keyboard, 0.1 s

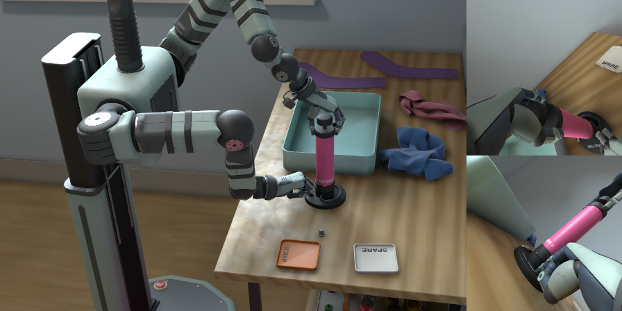R 126 1140 1543, 63 77 13, 76 -64 14, 0, tips 18 37 67, 14 40 104, 5 36 63, -8 34 56. L 166 945 1551, -1 100 0, -100 -1 0, 43, tips 14 -12 105, 19 -67 105, 3 -68 105, -11 -63 102. Base. Camera 1158, -4 54 84, 100 7 0

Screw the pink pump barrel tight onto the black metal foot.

L> e11 x15
